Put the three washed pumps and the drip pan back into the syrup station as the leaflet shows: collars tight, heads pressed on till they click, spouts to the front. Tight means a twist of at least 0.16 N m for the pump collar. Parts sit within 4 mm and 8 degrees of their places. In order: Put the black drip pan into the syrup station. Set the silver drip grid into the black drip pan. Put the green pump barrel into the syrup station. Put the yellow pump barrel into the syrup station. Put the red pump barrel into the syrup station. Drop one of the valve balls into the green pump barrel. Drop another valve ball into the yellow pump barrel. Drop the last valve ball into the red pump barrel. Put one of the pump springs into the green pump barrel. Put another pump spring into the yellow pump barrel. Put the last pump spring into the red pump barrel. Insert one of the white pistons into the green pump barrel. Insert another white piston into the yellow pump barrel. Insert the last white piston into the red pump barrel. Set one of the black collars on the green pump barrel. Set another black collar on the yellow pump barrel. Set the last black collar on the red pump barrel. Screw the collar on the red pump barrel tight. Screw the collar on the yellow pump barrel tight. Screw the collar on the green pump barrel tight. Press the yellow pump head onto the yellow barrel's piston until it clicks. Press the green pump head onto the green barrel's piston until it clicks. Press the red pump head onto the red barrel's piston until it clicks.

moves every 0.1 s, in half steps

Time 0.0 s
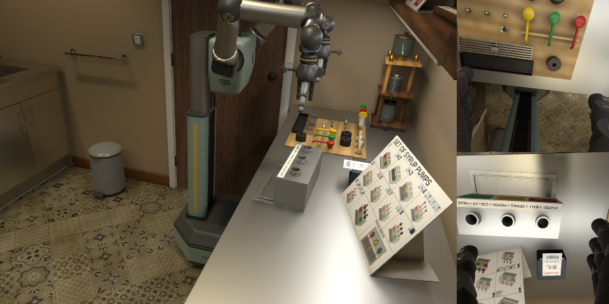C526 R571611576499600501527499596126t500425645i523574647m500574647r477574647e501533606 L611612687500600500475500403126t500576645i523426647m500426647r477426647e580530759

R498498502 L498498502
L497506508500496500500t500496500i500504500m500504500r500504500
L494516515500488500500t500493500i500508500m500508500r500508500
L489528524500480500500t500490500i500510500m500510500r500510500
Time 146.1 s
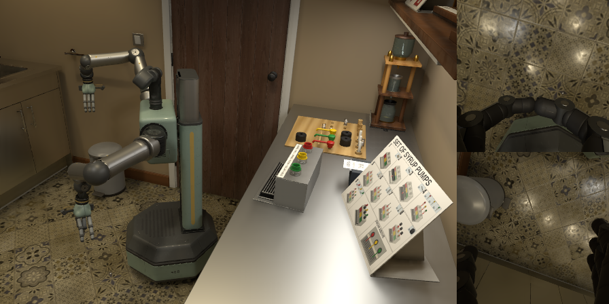C526 R290703798501600500519500402126t500425645i523574647m500574647r477574647e365623804 L331788599489598481438509578000t500510629i523409638m500496630r477409638e376684560

R502538500e497540496 L500538500e498540500
R502538500e498542498 L500540500e498542500
R502540500e498542498 L502540500e498542500
R502538500e498540498 L502538500e500540500
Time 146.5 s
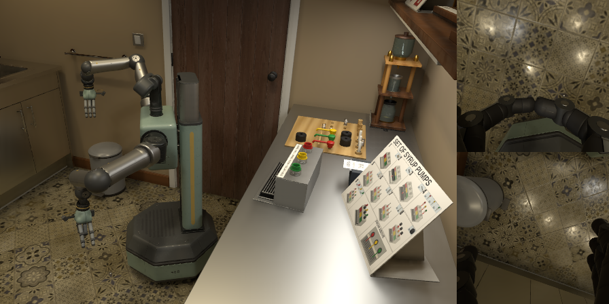C526 R290712798501600500519499402126t500425645i523574647m500574647r477574647e365631804 L331797599489598481438509578000t500510629i523409638m500496630r477409638e376693560

R502536500e498540498 L502538500e500542500
R502536500e496540499 L500536500e498540500
R502538500e496540499 L500538500e498540500
R502538500e498540498 L502538500e498540500
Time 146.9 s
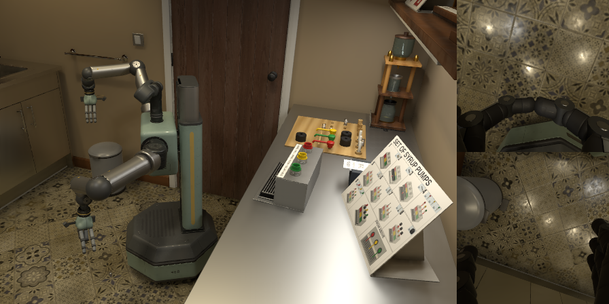C526 R290721798501600500519499402126t500425645i523574647m500574647r477574647e365640804 L331806599489598481438509578000t500510629i523409638m500496630r477409638e376702560

R502534500e497538496 L502536500e500538500
R502528500e497536492 L502530500e500536500
R502518500e497526492 L500518500e500526500
L500506500
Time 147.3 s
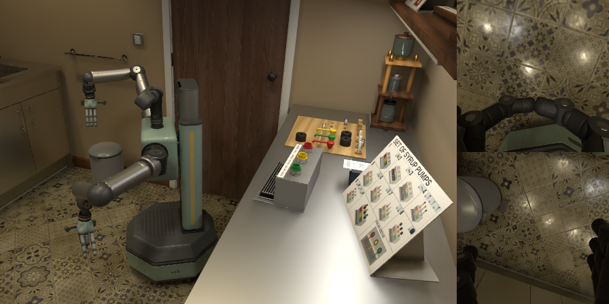C526 R290726798501600500519499402126t500425645i523574647m500574647r477574647e365648803 L331811599489598481438509578000t500510629i523409638m500496630r477409638e377709560

hold
hold
hold
hold
L504514516500502500500m500501499
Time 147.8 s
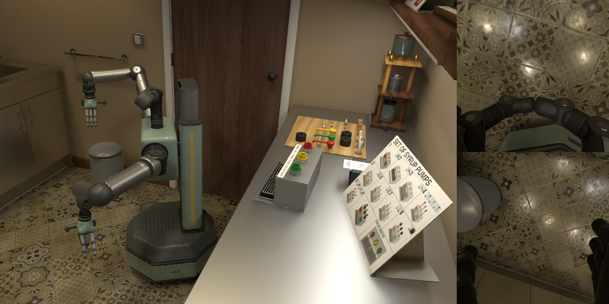C526 R290726798501600500519499402126t500425645i523574647m500574647r477574647e365648803 L331811599489598481438509578000t500510629i523409638m500496630r477409638e377709560

L507530535502506498500t500502499i500497498m500497499r500497498
L509546553503510496500t500509500i500493495m500489500r500492494
L509558565503512496500t500512500i500491493m500484500r500489491
L512566571503512496500i500492494
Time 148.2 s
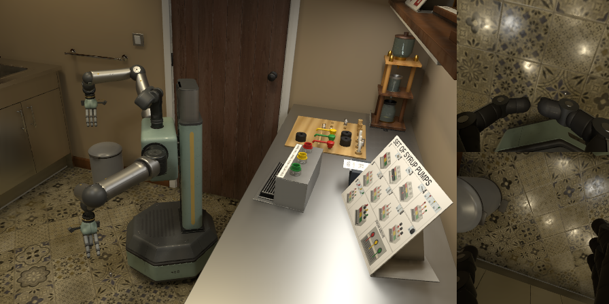C526 R290726798501600500519500402126t500425645i523574647m500574647r477574647e365648803 L333821610491598483443509582011t500516629i523404634m500487630r477403634e368715566

L512570575503512496500
L512574575503514496500i500497497
L512576575503514496500i500498498e451554557
L514578573503514496500t500500501m500501500e456554560
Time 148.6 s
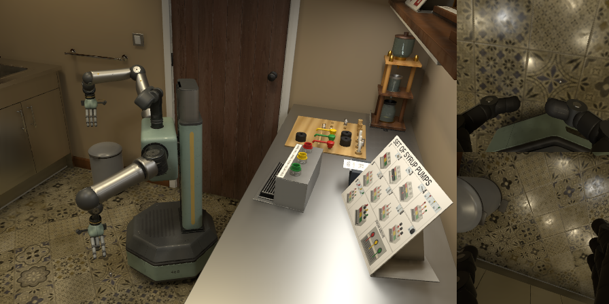C526 R290726798501600500519500402126t500425645i523574647m500574647r477574647e365648803 L335837626494599486452509587025t500522628i523399630m500479630r477398629e356726577

L512580571503514496500i500499500
L511582567503514496500t500499500
L511586563503514496500
R502498500 L510588559503514496500
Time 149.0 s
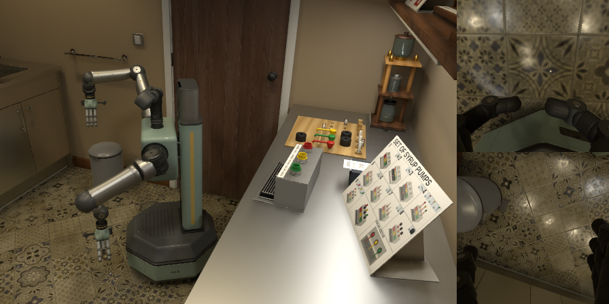C526 R290726798501600500519499402126t500425645i523574647m500574647r477574647e365648803 L338856642496599488462509592024t500522629i523397629m500480630r477398629e349740591

L507590555503514496500
L507594550503514496500
L506596542503514496500
L504592530501512496500i500500499
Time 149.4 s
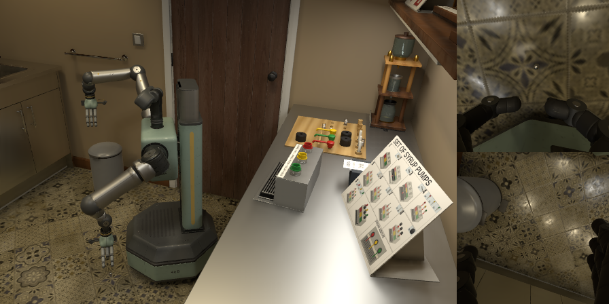C526 R290726799501600500519499402126t500425645i523574647m500574647r477574647e365648803 L339877652500600490473509596024t500522629i523398630m500480630r477398629e349754605

L503584522502512498500
L502564512502510498500i500499499
L501546506502506498500e521536517
L500522500i500497498e518524502
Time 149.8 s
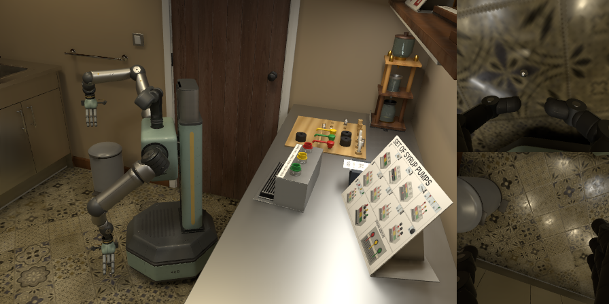C526 R290726799501600500519499402126t500425645i523574647m500574647r477574647e365648803 L339892656502600491480509598023t500521629i523400632m500480630r477398629e352764614

L502506498i500497497
Li500498498
hold
L500500498
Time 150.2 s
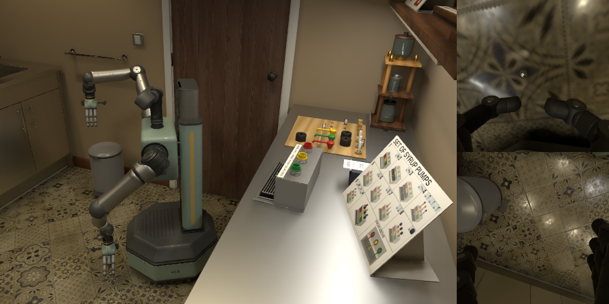C526 R290726799501600500519499402126t500425645i523574647m500574647r477574647e365648803 L340893656502600491480509598023t500521629i523398629m500480630r477398629e353765614

L499502494
L498504488
L500510482
L499516480
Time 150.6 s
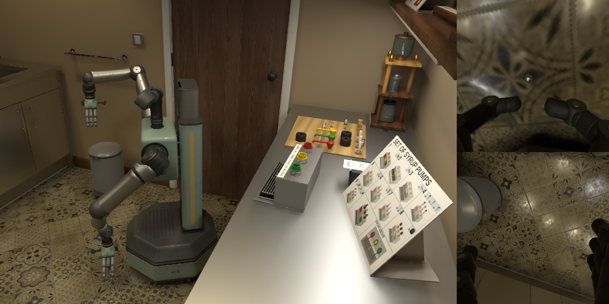C526 R290726799501600500519499402126t500425645i523574647m500574647r477574647e365648803 L339895653502600491480509598023t500521629i523397629m500480630r477398629e353765613

L500524482
L500528486
L501526494
L500520498
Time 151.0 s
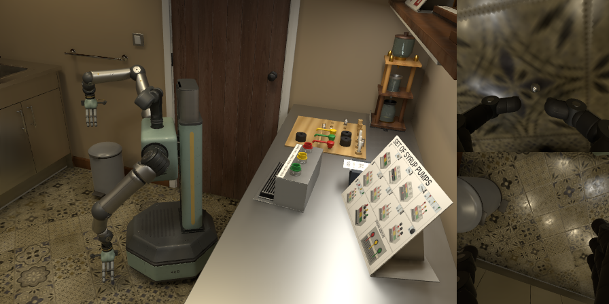C526 R290726799501600500519499402126t500425645i523574647m500574647r477574647e365648803 L339900650502600491480509598023t500521629i523397629m500480630r477398629e355768615

L500520500
L500520500
L500512500
hold
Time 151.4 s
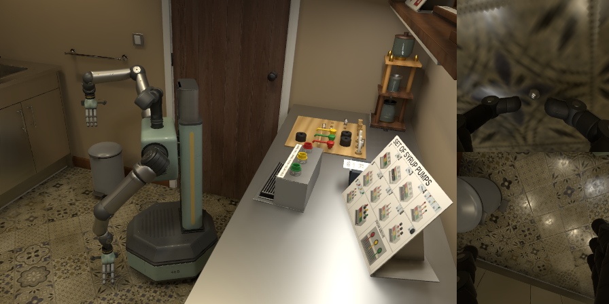C526 R290726799501600500519499402126t500425645i523574647m500574647r477574647e365648803 L339904650502600491480509598023t500521629i523397629m500480630r477398629e357770617

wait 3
L500500500
L498500500
hold
hold
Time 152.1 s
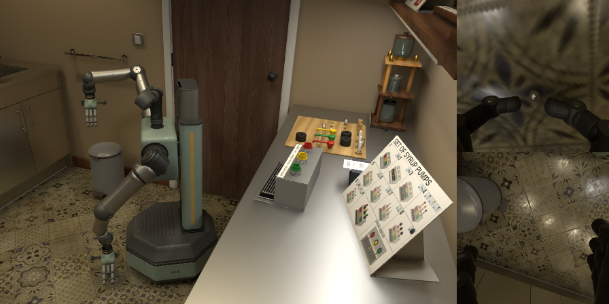C526 R290726799501600500519499402126t500425645i523574647m500574647r477574647e365648803 L339904650502600491480509598023t500521629i523397629m500480630r477398629e357771618

hold
L500502500
L500506500
L500508502e512512500
L498510502e518514500
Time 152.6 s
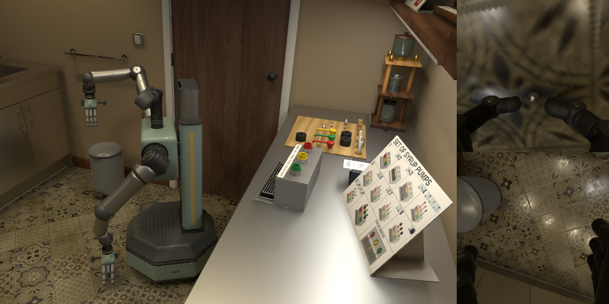C526 R290726799501600500519499402126t500425645i523574647m500574647r477574647e365648803 L339905650502600491480509598023t500521629i523397629m500480630r477398629e358772618

L498510498
L500510500
L500506500
L500504500
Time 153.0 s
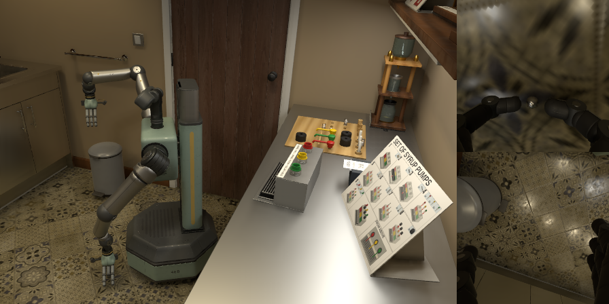C526 R290726799501600500519499402126t500425645i523574647m500574647r477574647e365648803 L339907650502600491480509598023t500521629i523397629m500480630r477398629e359774619

L500504500
hold
L500502502
hold
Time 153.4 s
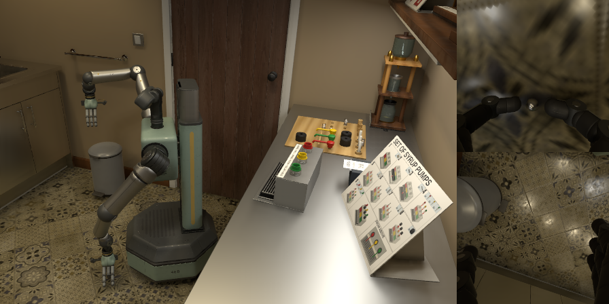C526 R290726799501600500519499402126t500425645i523574647m500574647r477574647e365648803 L339908650502600491480509598023t500521629i523397629m500480630r477398629e360774620

hold
Lt500501501
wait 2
L502500500
L502498500t500499501m500501501
Lt500496501m500504501
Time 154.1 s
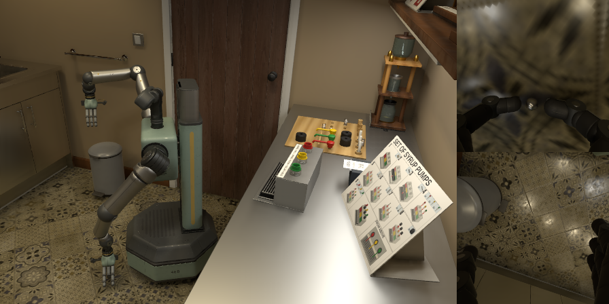C526 R290726799501600500519499402126t500425645i523574647m500574647r477574647e365648803 L339908650502600491480509598022t500521629i523397629m500481631r477398629e360774620

Lt500495500m500505500
Lm500505500
Lt500496500m500505500
Lm500505500
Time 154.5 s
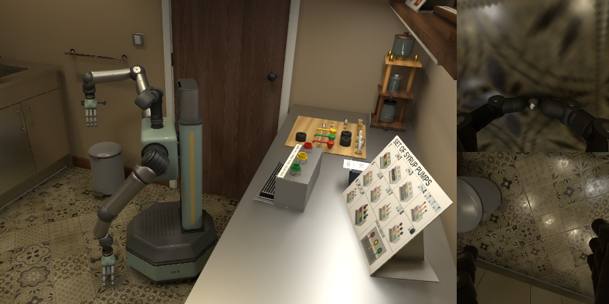C526 R290726799501600500519499402126t500425645i523574647m500574647r477574647e365648803 L339908650502600491480509598012t500516629i523397629m500486631r477398629e360774620

Lt500497500m500505500
Lt500501499m500502499
L502500500t500500499i500504503m500502498r500502502
Li500506505r500503503
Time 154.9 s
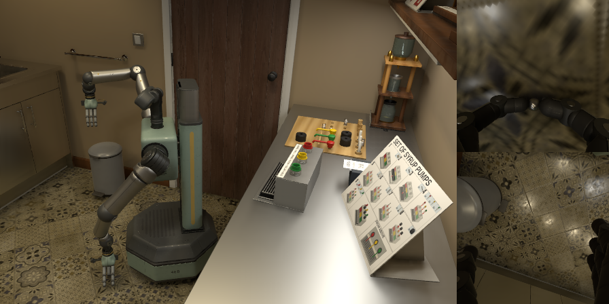C526 R290726799501600500519499402126t500425645i523574647m500574647r477574647e365648803 L339908650502600491480509598011t500516629i523400631m500488631r477399630e360774620

Lt500498499i500506505m500503499r500504503
Li500505504r500505504
Li500504503r500505504
L500498500
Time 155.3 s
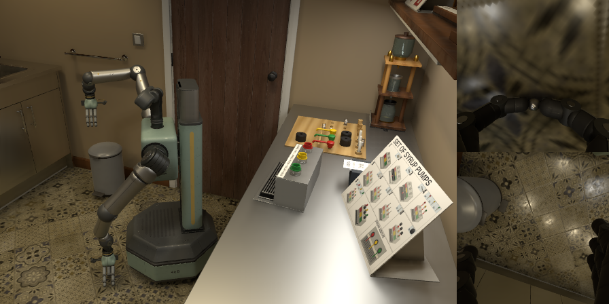C526 R290726799501600500519499402126t500425645i523574647m500574647r477574647e365648803 L339908650502600491480509598010t500516629i523405635m500488631r477404634e360774620

L500494500r500503502
L500488500
L500484500i500499500m500502499r500500501
L500482498i500499499r500499499
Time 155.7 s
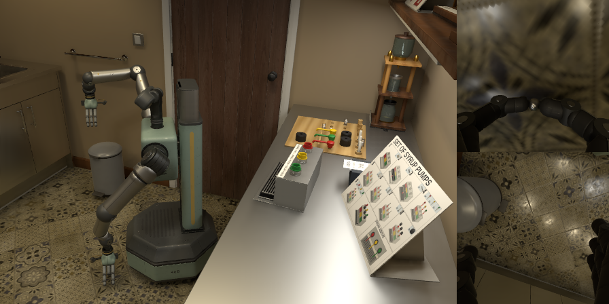C526 R290726799501600500519499402126t500425645i523574647m500574647r477574647e365648803 L339906651502600491480509598010t500516629i523405635m500488631r477405635e359773618

L500482498r500499499
L498484500t500499500i500497498r500499499
L500490500
hold
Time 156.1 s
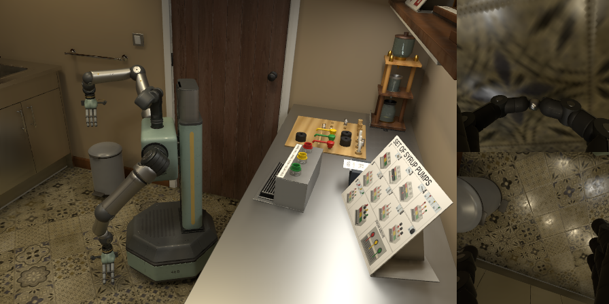C526 R290726799501600500519499402126t500425645i523574647m500574647r477574647e365648803 L339903650502600491480509598010t500516629i523405635m500488631r477404634e358771616

hold
Lr500499500
L500494500
L500478500
L498456498r500498499
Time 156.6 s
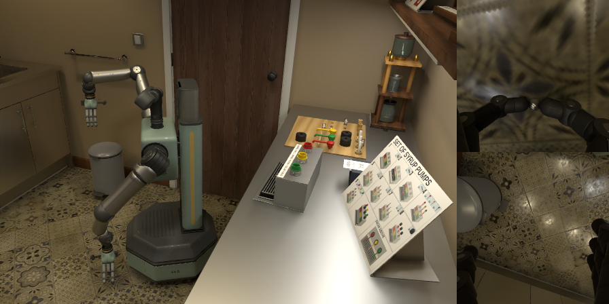C526 R290726799501600500519499402126t500425645i523574647m500574647r477574647e365648803 L339901650502600491480509598010t500516629i523403634m500488631r477403634e357770614

L496432499
L494412499
L492400497
L489394495
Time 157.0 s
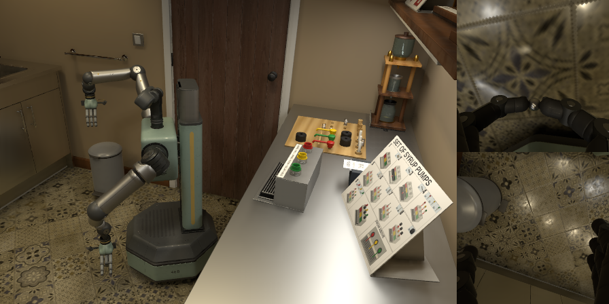C526 R290726799501600500519499402126t500425645i523574647m500574647r477574647e365648803 L338884650501600491480509598010t500516629i523403634m500488631r477402634e353760604

L487390494500502500500
L485394494500504500500
L483392494500506502500
L485394494501508504500
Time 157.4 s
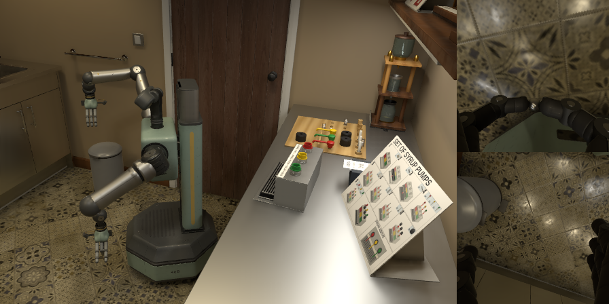C526 R290726799501600500519499402126t500425645i523574647m500574647r477574647e365648803 L334860649500600492482508598010t500516629i523403634m500488631r477402634e350747596

L483394492499510504500
L483396492499512504500
L481394492499512504500e482420486
L481394492498510502500e479402491
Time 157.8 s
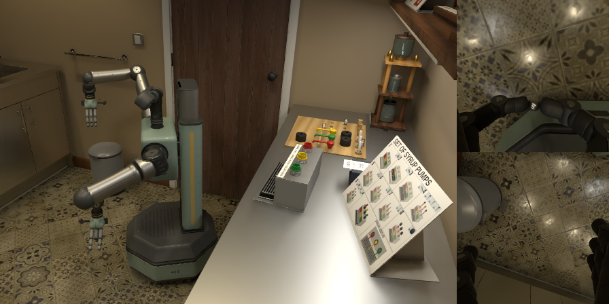C526 R290726798501600500519499402126t500425645i523574647m500574647r477574647e365648803 L330837647495600491490508599010t500516629i523403634m500488631r477402634e347732590

L481394491498510502500e483392494
L481394491501510504500e492386497
L481398492501510504500e500396498
L479396491499510504500e509406493
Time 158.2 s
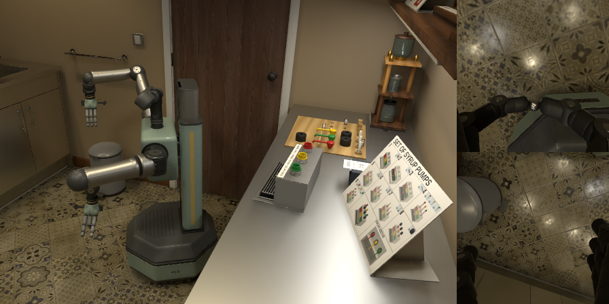C526 R290726799501600500519499402126t500425645i523574647m500574647r477574647e365648803 L326814646491599492498508600010t500516629i523403634m500488631r477402634e345708589

L479394491501510504500e518402496
L481394491501510504500e525406493
L479394491501510504500e529418494
L479394493501510504500e534414499
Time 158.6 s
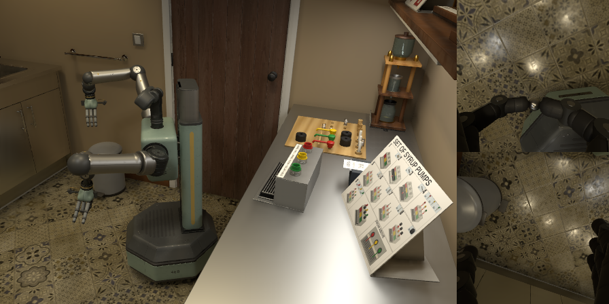C526 R290726799501600500519499402126t500425645i523574647m500574647r477574647e365648803 L321790644487599493505508600010t500516629i523403634m500488631r477402634e351688587

L479396493501510504500e538418497
L479394491501510504500e542430494
L479394491501510504500e548426500
L479394491501510504500e549430503
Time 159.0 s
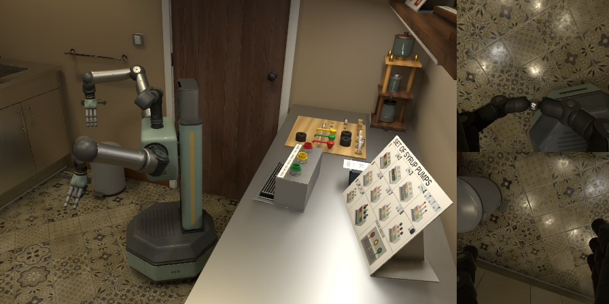C526 R290726798501600500519499402126t500425645i523574647m500574647r477574647e365648803 L316768642483598494512508599010t500516629i523403634m500488631r477402634e361670586

L479394491501512504500e544446500
L479396491501510504500e545446504
L481398491501510504500e548442512
L481400492501510504500e542450512
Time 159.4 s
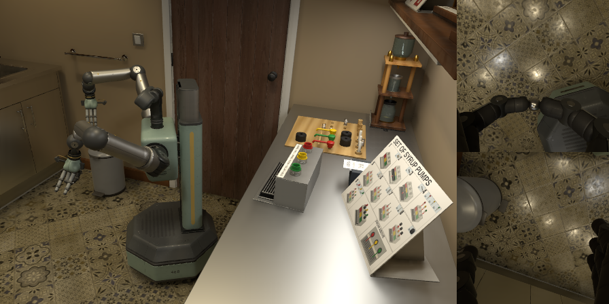C526 R290726798501600500519499402126t500425645i523574647m500574647r477574647e365648803 L311745640480598496520508598010t500516629i523403634m500488631r477402634e371658587

L485418494501508504500e529468508
L489440493501506504500e519482508
L493466495
hold
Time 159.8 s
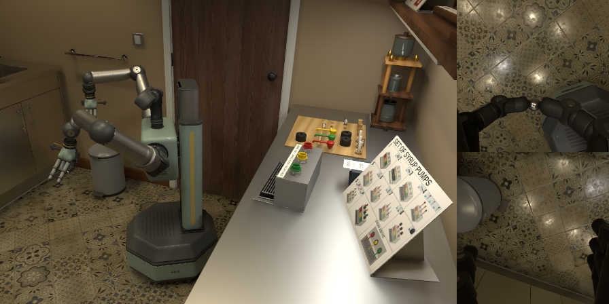C526 R290726798501600500519499402126t500425645i523574647m500574647r477574647e365648803 L309731639477597497524508597010t500516629i523403634m500488631r477402634e377653588

hold
hold
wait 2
L504500499
hold
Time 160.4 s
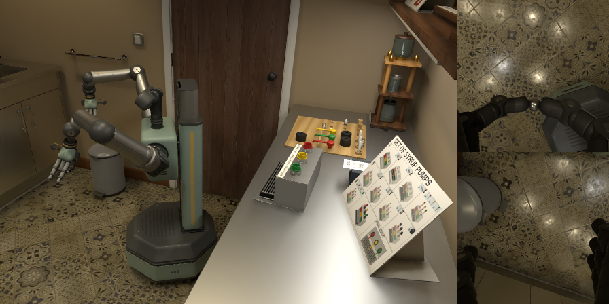C526 R290726798501600500519499402126t500425645i523574647m500574647r477574647e365648803 L309731639477597497524508597010t500516629i523403634m500488631r477402634e377653588

hold
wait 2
R502492500e496494499 L502492498e498494500
R502484500e496486499 L502486498e496486501
R502478498e496480499 L502478500e496480501
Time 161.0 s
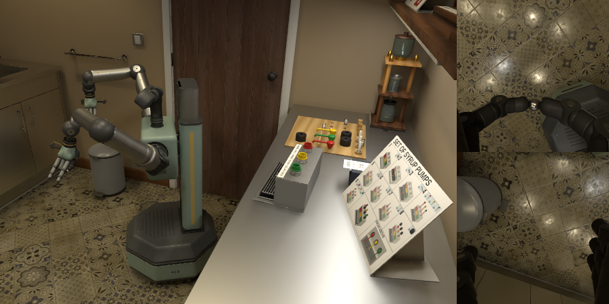C526 R290724799501600500519499402126t500425645i523574647m500574647r477574647e365646803 L309729639477597497524508597010t500516629i523403634m500488631r477402634e377651588

R502474498e496474499 L502474500e496476503
R502466500e496468499 L502468500e498468502
R502460500e496462499 L502462500e498462502
R502454498e498458498 L502456500e498458502
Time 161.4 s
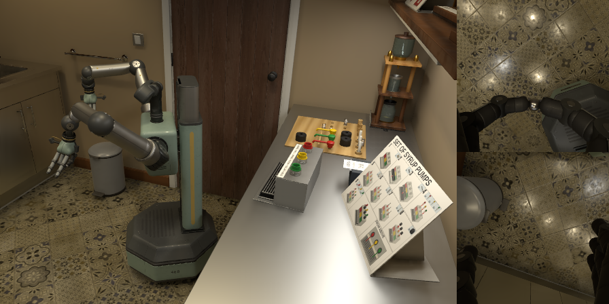C526 R290716799501600500519499402126t500425645i523574647m500574647r477574647e365639803 L309722639477597497524508597010t500516629i523403634m500488631r477402634e377644588

R502450498e497456494 L502452498e498458502
R502446500e497454492 L502448498e500458502
R502450500e497456494 L502450498e498458502
R502458500e496460499 L502458500e498460502
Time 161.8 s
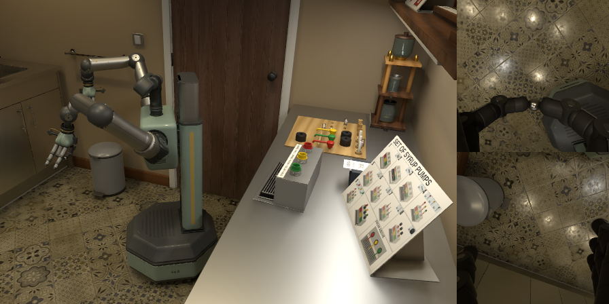C526 R290706798501600500519499402126t500425645i523574647m500574647r477574647e366630802 L309711639477597497524508597010t500516629i523403634m500488631r477402634e377635589

R502460500e496462501 L502460500e496460503
R502460500e496462501 L502460498e496460501
R502456498e496458499 L502458498e496460501
R502456498e496458499 L502458500e496460501
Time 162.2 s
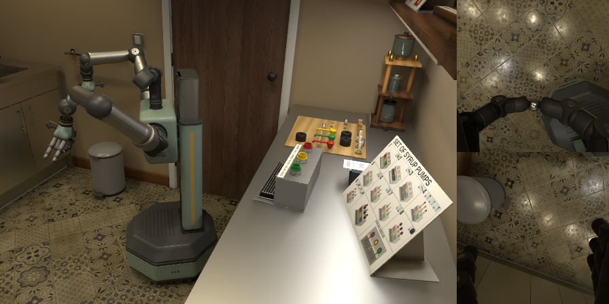C526 R290697799501600500519499402126t500425645i523574647m500574647r477574647e365621802 L309702639477597497524508597010t500516629i523403634m500488631r477402634e377626589

R502454498e498458498 L502456500e498458502
R502456500e497458496 L502456500e498458502
R502456500e498458498 L502456498e498460500
R502454500e496458499 L502456498e498458500
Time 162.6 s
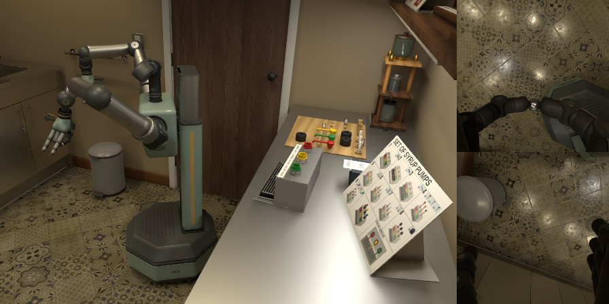C526 R290688799501600500519499402126t500425645i523574647m500574647r477574647e366611802 L309693639477597497524508597010t500516629i523403634m500488631r477402634e377616589

R502456498e496458499 L502458500e498458500
R504456497e498458498 L504456499e498458502
R504458499e498460498 L504458497e498460500
R502458500e496460499 L502458498e496460501
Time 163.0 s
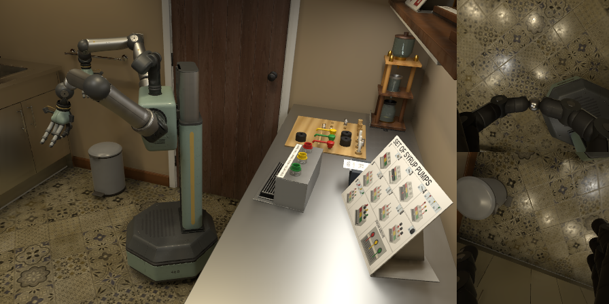C526 R290678799501600500519499402126t500425645i523574647m500574647r477574647e366602802 L309684639477597497524508597010t500516629i523403634m500488631r477402634e377607589

R502458498e496460499 L502460500e496460501
R502456498e496458499 L502456500e496460503
R502456500e496458499 L502456498e496460503
R502454500e496458497 L502454498e498458502
